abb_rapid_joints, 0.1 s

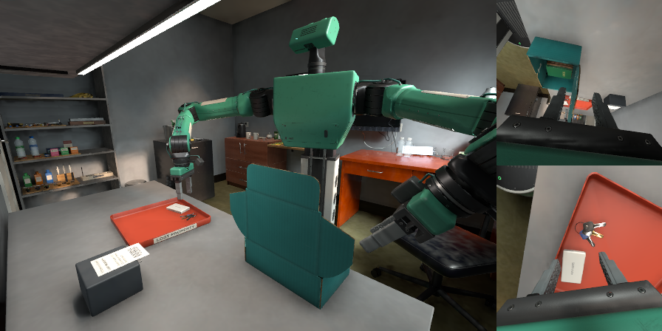R joints 62 78 -85 115 75 -73 114, 448 -428 97, -1 1 -100, 96 26 -1, 65. L joints 76 43 -77 64 120 -85 -87, 691 269 216, -16 -63 -76, 97 -25 0, 44. Torso joints 689. Base. Camera 1099 256 429, -84 -48 -23, -49 87 -2
T_ROB_R: MoveAbsJ [62.0,77.8,-84.6,115.2,75.4,-72.9,114.0], vmax, fine, tool0;
T_ROB_R: g_MoveTo 65.3;
T_ROB_L: MoveAbsJ [75.5,43.0,-77.5,64.1,119.7,-84.5,-87.4], vmax, fine, tool0;
T_ROB_L: g_MoveTo 44.5;
Set_torso [688.7];
Set_base [0.0,0.0,0.0];

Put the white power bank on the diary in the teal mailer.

T_ROB_R: MoveAbsJ [59.2,81.9,-84.2,110.4,76.8,-69.0,118.6], vmax, fine, tool0;
T_ROB_L: MoveAbsJ [75.5,42.9,-77.5,64.0,119.7,-84.5,-87.4], vmax, fine, tool0;
